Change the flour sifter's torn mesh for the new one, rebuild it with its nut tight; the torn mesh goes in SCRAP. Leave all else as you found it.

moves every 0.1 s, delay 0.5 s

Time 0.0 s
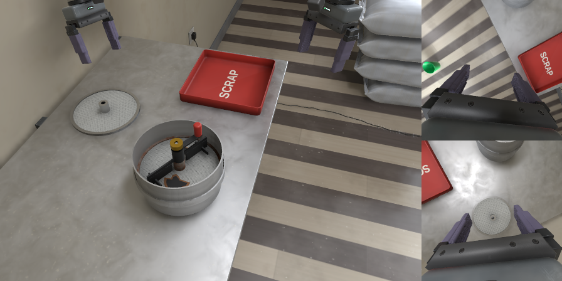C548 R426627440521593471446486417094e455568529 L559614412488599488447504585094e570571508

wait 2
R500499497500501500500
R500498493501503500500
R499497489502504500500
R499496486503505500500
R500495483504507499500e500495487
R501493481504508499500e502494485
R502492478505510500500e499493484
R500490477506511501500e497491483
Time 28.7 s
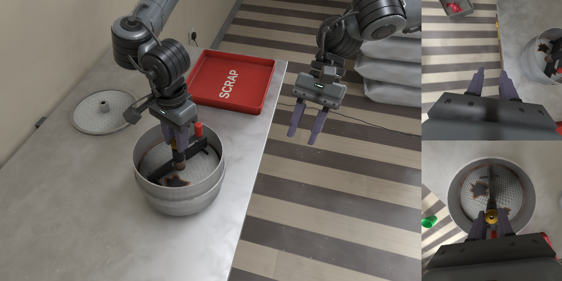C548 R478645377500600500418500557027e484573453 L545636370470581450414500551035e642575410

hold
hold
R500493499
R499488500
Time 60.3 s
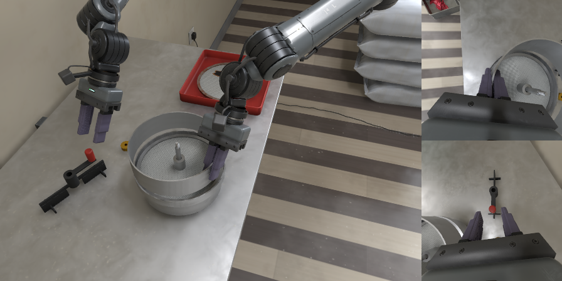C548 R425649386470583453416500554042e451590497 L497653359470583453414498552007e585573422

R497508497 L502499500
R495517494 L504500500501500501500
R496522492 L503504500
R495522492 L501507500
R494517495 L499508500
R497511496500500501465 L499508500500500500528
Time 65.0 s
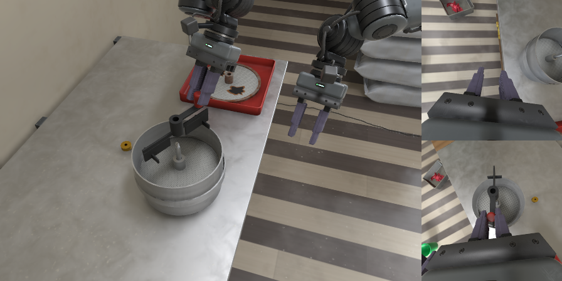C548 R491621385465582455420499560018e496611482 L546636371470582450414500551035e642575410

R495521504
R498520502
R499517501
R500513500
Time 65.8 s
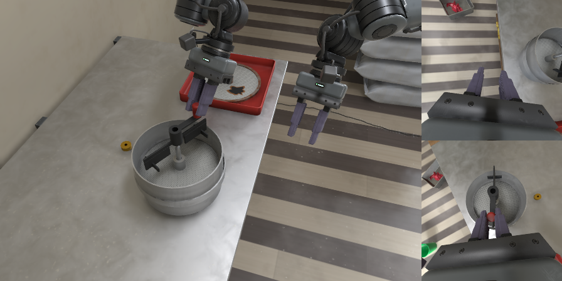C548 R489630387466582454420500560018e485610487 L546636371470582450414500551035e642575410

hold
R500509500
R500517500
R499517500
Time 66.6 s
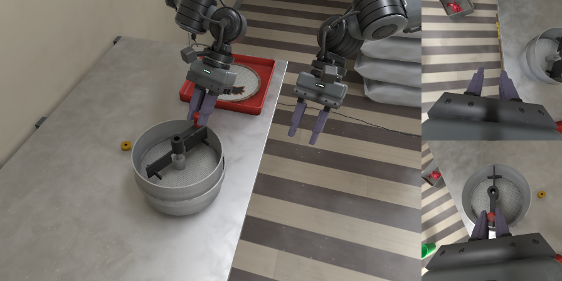C548 R489638387466582454420500560018e479608488 L546636370470581450414500551035e642575410

hold
hold
hold
hold
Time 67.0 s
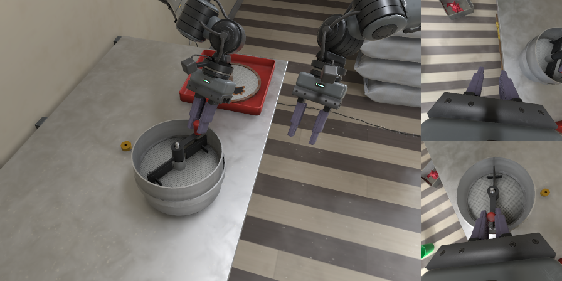C548 R489644387466582454420500560025e473605488 L546636371470581450414500551035e642575410

hold
R503488503502499499500
R504477507505498497503
R496476510507498496500e563526499
R483481514508498495500e564520499
R467493516510498495500e548509496
R455503515510497495500
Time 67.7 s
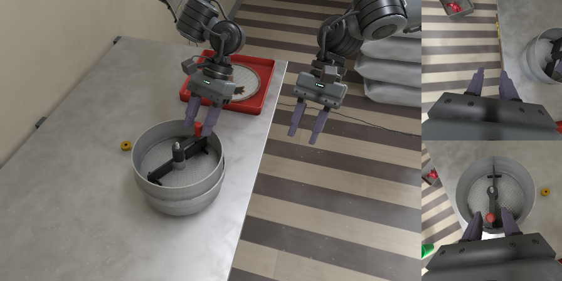C548 R488644387466582454420500560042e472604488 L546636371470582450414500551035e642575410

R451510514510497495500e508496491
R451515514510497495500
R451518514509497495500
R452519513509497495500
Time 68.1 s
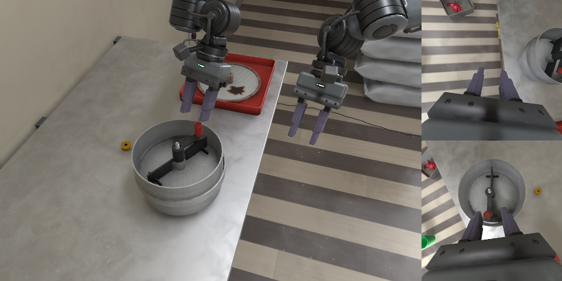C548 R488636390472587460418500558042e496614488 L546636370470582450414500551035e642575410

R456523512509497495500
R462528510509497495500
R470536509509497494500
R478542507509497494500
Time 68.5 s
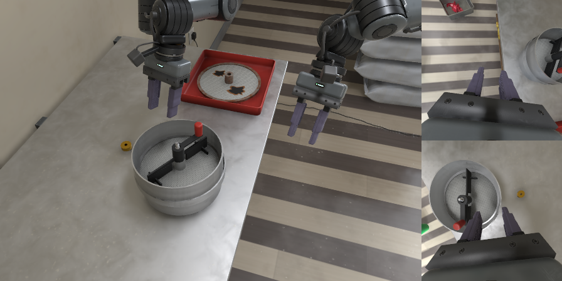C548 R466639397483595474415499553045e502613484 L546636371470581450414500551035e642575410

R484539506508498496500
R488530505505499497500
R494517503502499498500
R498506501
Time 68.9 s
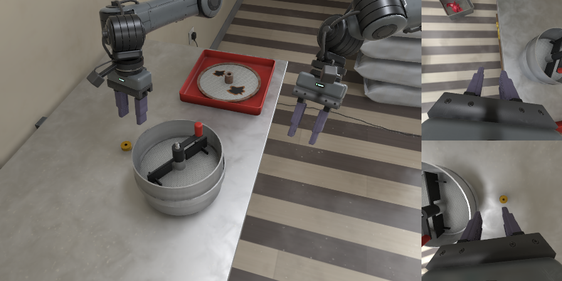C548 R446650403492599488413499549045e489607480 L546636371470581450414500551035e642575410

hold
hold
hold
hold
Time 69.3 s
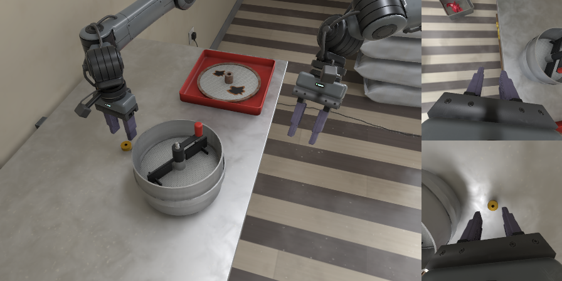C548 R438666405500600499411500546045e474600480 L546636371470581450414500551035e642575410

hold
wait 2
R501511499
R501523499
R500524500
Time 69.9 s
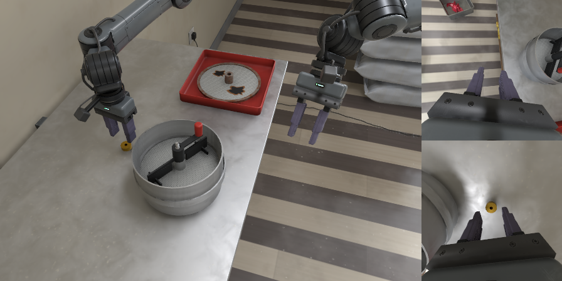C548 R438668406500600500411500545045e473599480 L546636371470582450414500551035e642575410

R499518500500500501471
R499511500
R500506500500500500500
hold
hold
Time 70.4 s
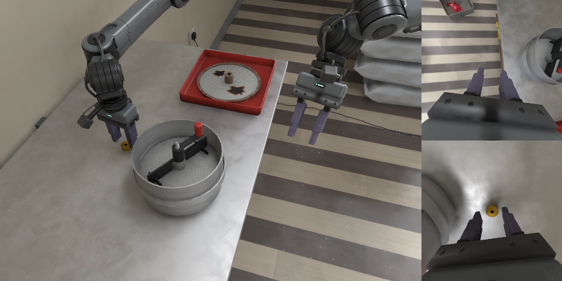C548 R438674405500600500411500545045e472599480 L546636371470582450414500551035e642575410

hold
hold
hold
R501489499498500500500
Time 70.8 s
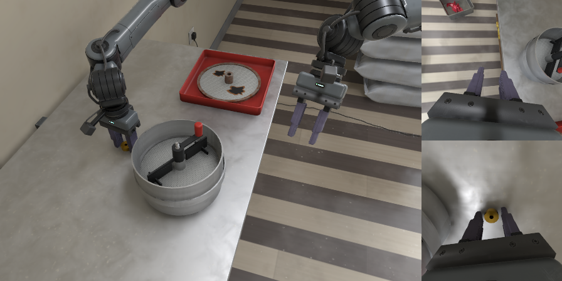C548 R438679405500600500411500545034e471598480 L546636371470582450414500551035e642575410

R502476497496500501500
R504467495493500502500
R507460491489500502500
R510457488486500503500e522518508
R514458486485500503500
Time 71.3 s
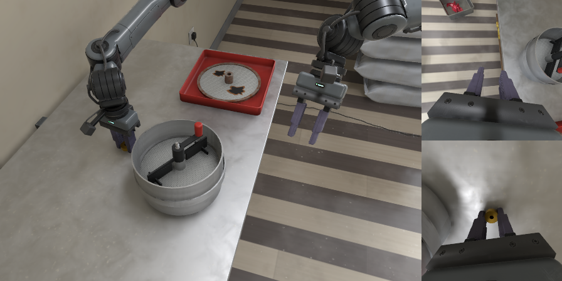C548 R438678405500600500411500545027e471598480 L546636371470582450414500551035e642575410

R519461483486500503500
R522464481489500503500
R527471478496500501500
R532479477503500499500
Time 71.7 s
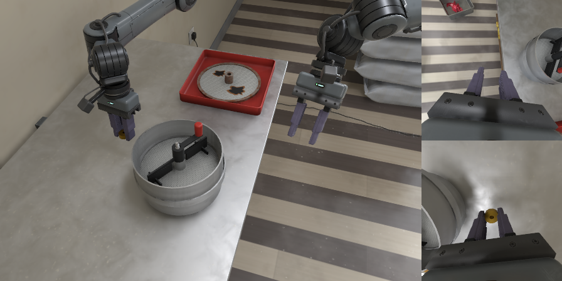C548 R440664403497599488411503545027e475604484 L546636371470582450414500551035e642575410

R537484476509500498500
R539488476514500497500
R539489477516500496500
R536489478515500496500
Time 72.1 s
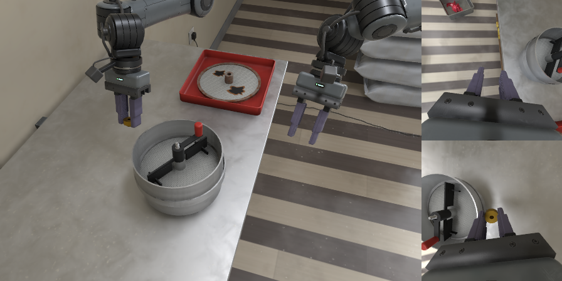C548 R449645395492594467411508544027e486609485 L546636371470582450414500551035e642575410

R530491482512500497500
R523493487509500498500
R512497494505500499500
R503499498
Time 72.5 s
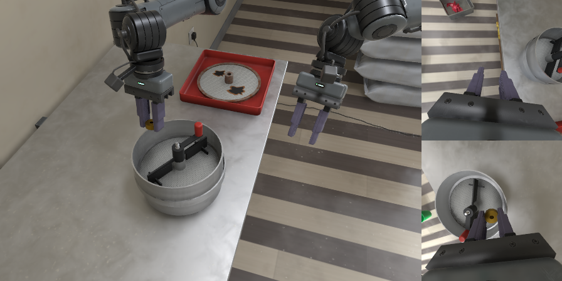C548 R464639386495598480411505545027e494602471 L546636371470582450414500551035e642575410

R500500500
hold
R500501500
R500506500
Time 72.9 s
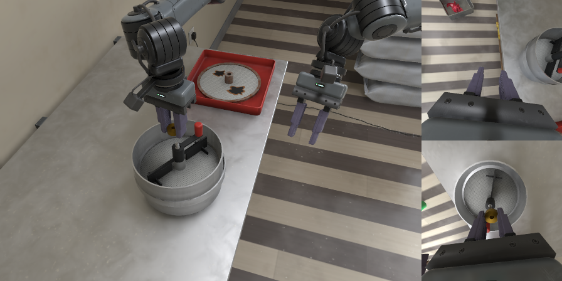C548 R478635377500600500411500545027e496589458 L546636370470581450414500551035e642575410

R500512500
R500515500
R500515501
R500512500
R500509500
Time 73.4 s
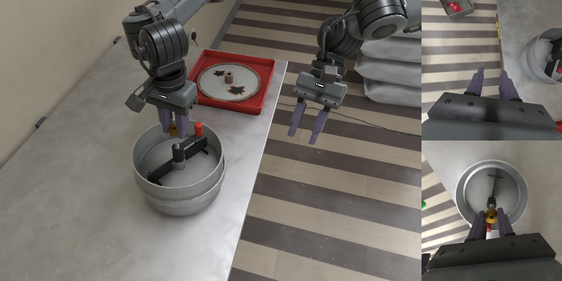C548 R478635377500600500411500545027e496588458 L546636371470581450414500551035e642575410

hold
R500501500
hold
hold
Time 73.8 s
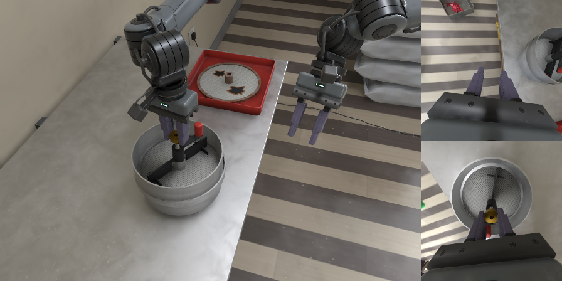C548 R478641377500600501411500545027e494589459 L546636371470582450414500551035e642575410

R500501500
R500503500
R500504500
R500503500500504500500
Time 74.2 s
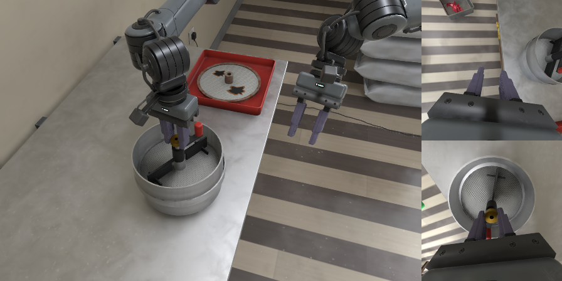C548 R478643377500600500411500545027e493589459 L546636371470582450414500551035e642575410

R500502500500523500500
R501501500500543500500
R500500500500551500500
R500500500500553500500
R500500500500553500500
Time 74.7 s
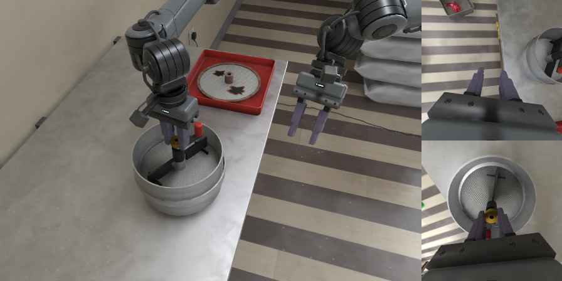C548 R478644377500600500411500545027e492589459 L546636371470582450414500551035e642575410

R500500500500553500500
R500500501500553501500
R500500501500553501500
R500500501500553500500
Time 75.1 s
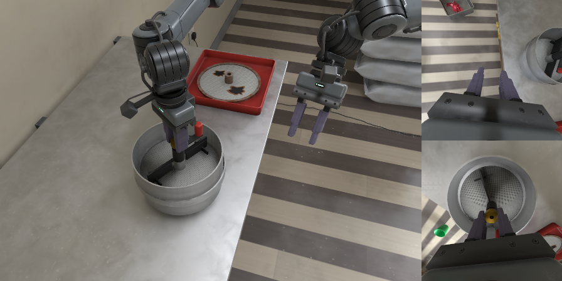C548 R478645377500600500447500585027e495592462 L546636371470582450414500551035e642575410

R500500501500553500500
R500500501500553500500
R500500501500553500500
R501500501500553500500
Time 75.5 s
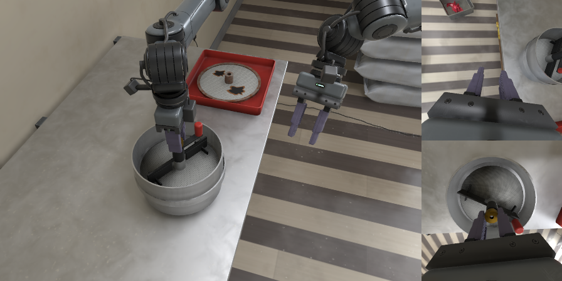C548 R478645377500600500527500596027e497596464 L546636370470582450414500551035e642575410

R501500501500553500500
R501500501500552500500e502493494
R501500501500552500500
R501500501500553500500
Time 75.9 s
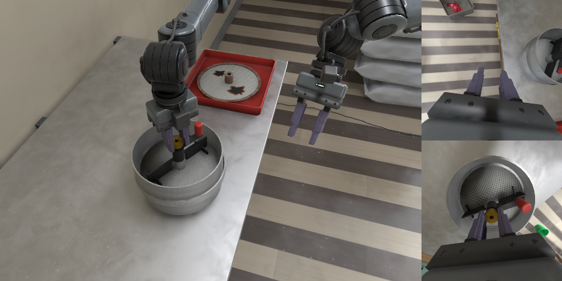C548 R478645377500600500589500546027e498597465 L546636370470581450414500551035e642575410

R501500500501553500500
R501500500501553500500
R502500500500553500500
R502500500500553500500
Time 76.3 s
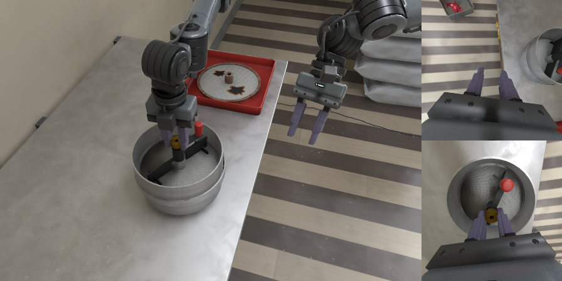C548 R478645377500600500594500466027e499596463 L546636370470581450414500551035e642575410

R502500500500552500500
R502500499500552500500
R502500499500553500500
R502500499500553500500
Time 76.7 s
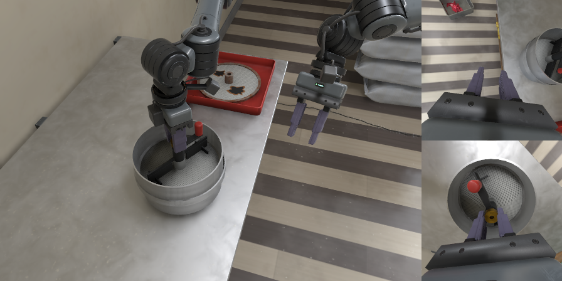C548 R478645377500600500548500412027e501591459 L546636371470582450414500551035e642575410

R501500499500553500500
R501500499500552500500
R501500499500552500500
R501500498500553500500
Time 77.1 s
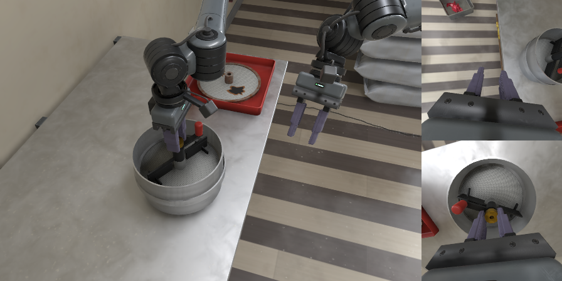C548 R478645377500600500459500409027e504584454 L546636371470581450414500551035e642575410

R501501498500550500510
R501501499500536500500
R501500499500520500500
R500500499500508500500
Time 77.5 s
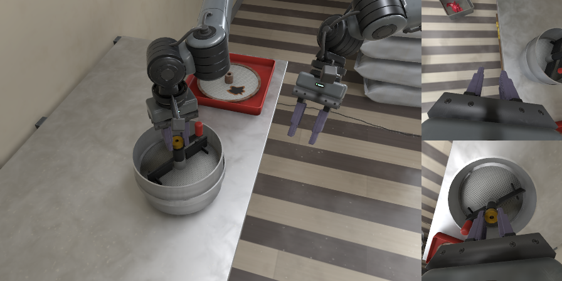C548 R478645377500600500405500468027e506576450 L546636371470582450414500551035e642575410

R500500499500502500500
hold
hold
hold
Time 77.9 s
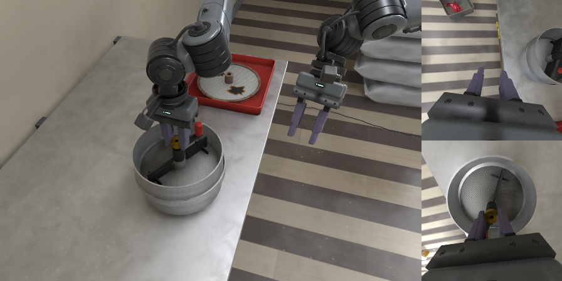C548 R478645377500600500408500538027e507572447 L546636371470581450414500551035e642575410

hold
R500500500500477500500e500508503
R500500500500454500500
R500501501500447500500
R499500499500447500500e497518509
R499501500500447500500
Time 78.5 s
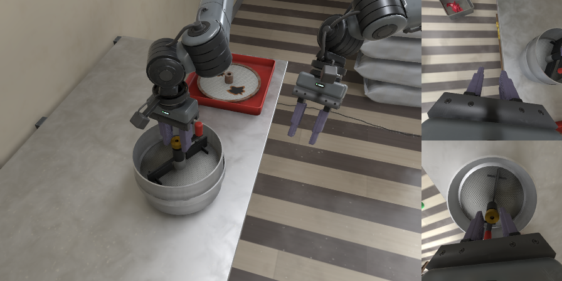C548 R478645377500600500411500545037e507571447 L546636371470582450414500551035e642575410

R501501501500447499500
R501500500500447499500
R500500499500447500500e492520513
R499501500500447500500
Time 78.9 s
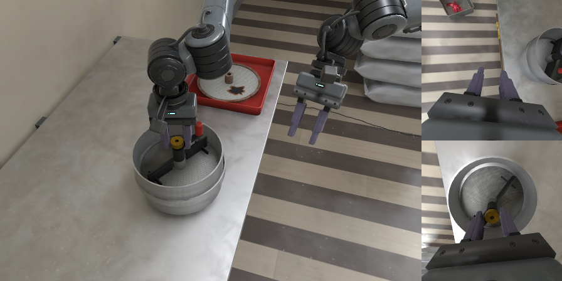C548 R478645377500600500400500492037e507575449 L546636371470582450414500551035e642575410

R500501501500447500500
R500500500500448499500
R500500500500448499500
R499500500500447500500
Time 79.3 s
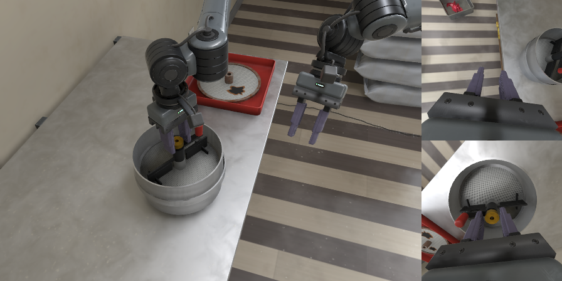C548 R478645377500600500439500421037e504583453 L546636371470582450414500551035e642575410

R500500500500447500500
R500500500500447499500
R500500500500448499500
R500500500500448500500
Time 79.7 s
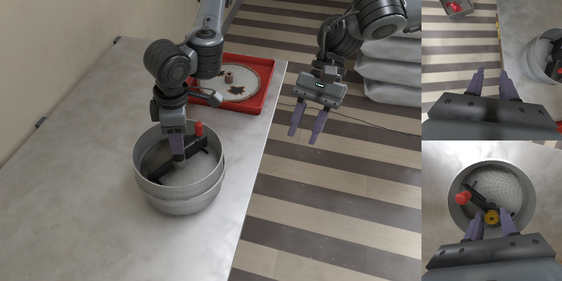C548 R478646377500600501516501401037e501591459 L546636371470582450414500551035e642575410

R500500500500447500500
R500500499500447499500
R500500499500447499500
R500500500500447500500
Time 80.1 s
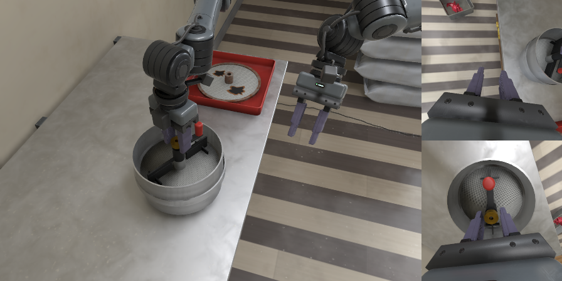C548 R478645377500600501584501445037e499595463 L546636371470582450414500551035e642575410

R500500500500447500500
R500500500500448499500
R500499500500448499500
R500500500500447500500
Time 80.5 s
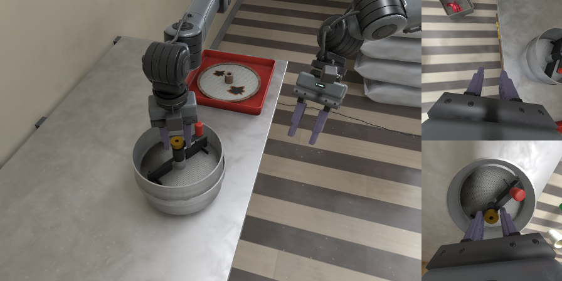C548 R478646377500600501597500523037e499597465 L546636371470582450414500551035e642575410

R500500500500447500500
R500500500500447499500
R500500500500447499500e494491495
R500500500500448500500
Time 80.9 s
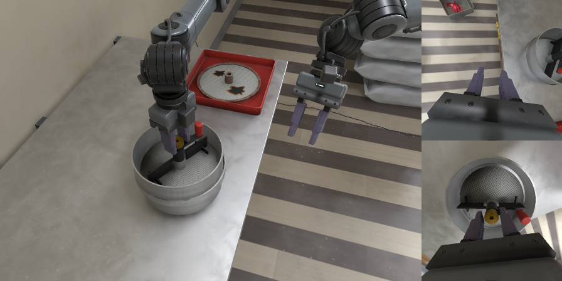C548 R478646377500600501557500582037e497596464 L546636371470582450414500551035e642575410

R500500500500450500479
R500500500500464500500
R500499500500480500500
R500500500500491499500
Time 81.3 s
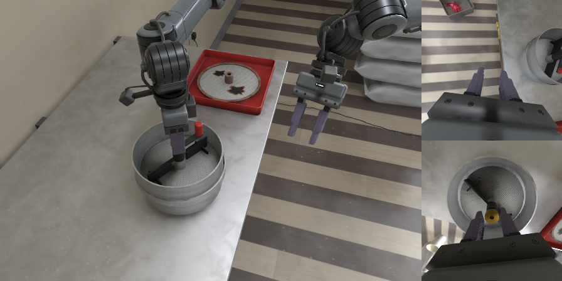C548 R478645377500600500479500598037e495593462 L546636371470582450414500551035e642575410

hold
hold
R500500499500501500500
hold
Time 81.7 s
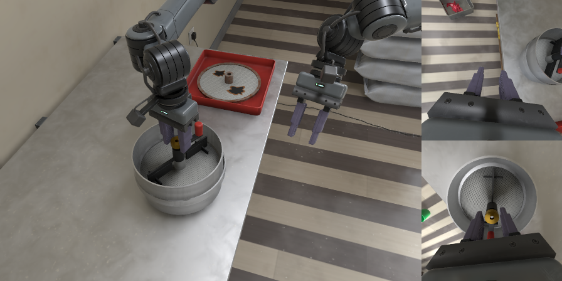C548 R478645377499600500415499552031e492588460 L546636370470581450414500551035e642575410

hold
R500500499500523500500
R500500499500546500500
R500500499500553500500
R500500500500554500500
R500500500500554500500
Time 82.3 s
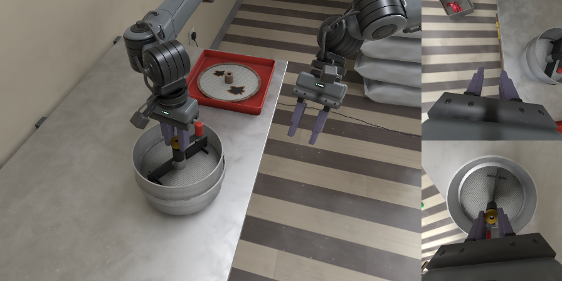C548 R478645377500600500411500545027e491587459 L546636371470582450414500551035e642575410

R500500500500554500500
R500500500500553500500
R500500500500552500500
R500500500500553501500
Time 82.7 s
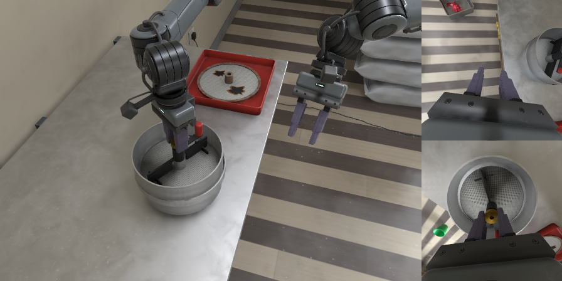C548 R478645377500600500447500585027e494591461 L546636371470582450414500551035e642575410

R500500500500553500500
R500500500500553500500
R500500500500553501500
R500500500500552500500
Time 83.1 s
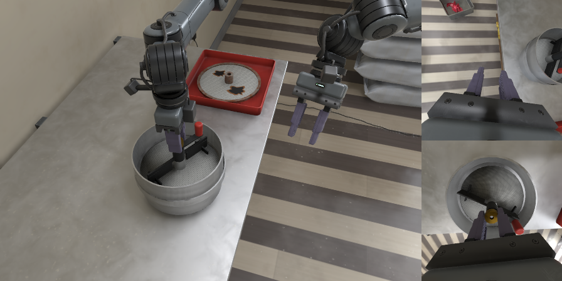C548 R478646377500600500527500596027e497595464 L546636371470582450414500551035e642575410

R501500500500552500500
R501500500500553500500
R501500501500553500500
R501500500500553500500
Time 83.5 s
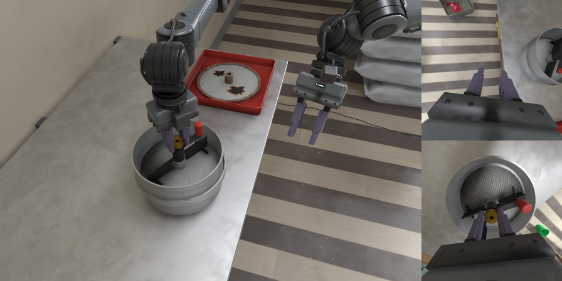C548 R478646377500600500589500545027e498597465 L546636371470582450414500551035e642575410

R501500500500553500500
R501500500500553500500e504489489
R501500500500553500500
R501500500500552500500
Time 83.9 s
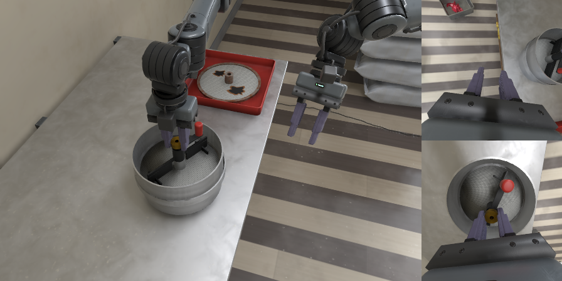C548 R478646377500600500597500475027e499596464 L546636370470581450414500551035e642575410

R501500500500552500500
R501500500500553500500
R501500500500553500500
R501500500500553500500
